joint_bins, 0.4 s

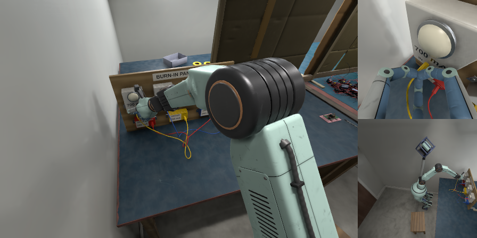R joints -10 26 91 77 24 23, 650 225 930, 58 53 -63, 32 -85 -42, 0, tips 0 -7 133, 5 5 130, -8 7 134. Torso joints 152. Base. Head -16 43. Camera 62 187 1408, 70 -20 -68, -28 -96 0

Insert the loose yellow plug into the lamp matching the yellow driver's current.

128 125 133 133 127 123 53 128 105 135 145 138 135 108 139 136 128 128 128 128 128 128
